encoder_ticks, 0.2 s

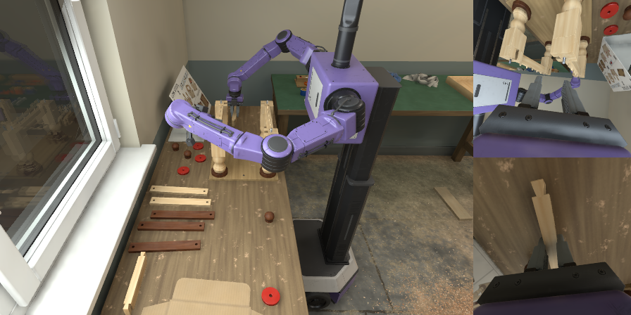R joints 112 68 32 90 84 61 92, 460 -470 30, 0 0 -100, -100 8 0, 21. L joints 77 37 113 70 -5 -121 -41, 524 112 316, -45 -72 -53, 85 -52 0, 40. Torso joints 822. Base. Camera 411 1128 897, 2 -80 -60, -100 -2 0
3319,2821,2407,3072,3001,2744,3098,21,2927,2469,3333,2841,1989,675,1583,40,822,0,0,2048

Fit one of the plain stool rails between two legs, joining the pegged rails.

3423,2860,2383,3130,2949,2831,3082,8,2927,2471,3333,2843,1990,675,1584,40,822,0,0,2048
